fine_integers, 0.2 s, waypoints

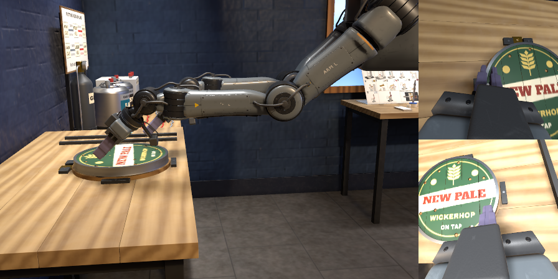R 761 18 904, 66 24 -71, 34 -94 -1, 0. L 807 295 904, 70 4 -71, 7 -100 0, 11. Base. Camera 284 1358 1208, 19 -95 -23, -98 -19 -2
76090,1768,90419,-27408,-4758,-11353,0,80711,29526,90354,-28828,-966,-11901,1108,0,0,0

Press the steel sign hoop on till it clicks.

76089,1768,90173,-27404,-4756,-11353,7,80717,29526,90165,-28825,-965,-11898,0,1,-18,-3
